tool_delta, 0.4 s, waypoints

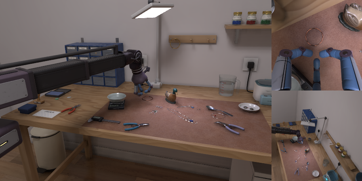R 32 437 1178, 21 95 25, 35 16 -92, 19, tips 0 -20 132, 14 8 131, -14 8 131. Camera 491, -1 33 94, 100 3 0

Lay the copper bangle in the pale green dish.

R535493525480480551502t500501501i502501501m498501501
